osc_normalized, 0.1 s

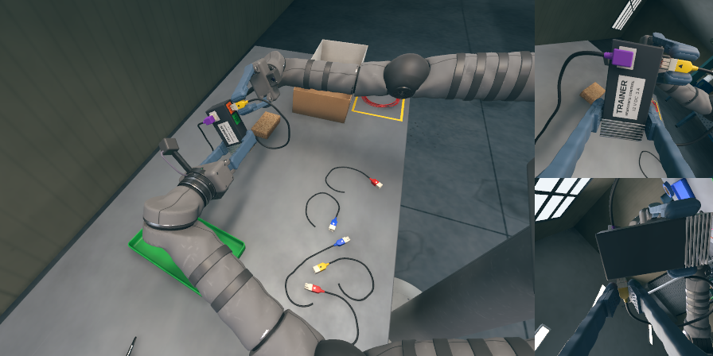R 670 71 296, -22 95 23, -52 8 -85, 13. L 677 99 203, 15 -97 -18, -85 -22 48, 55. Camera 387 438 613, 34 -53 -78, -86 -50 -3

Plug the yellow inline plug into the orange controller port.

[0.000, 0.000, 0.000, 0.000, 0.000, 0.000, 1.00, 0.000, 0.000, 0.000, 0.000, 0.000, 0.000, 0.27]
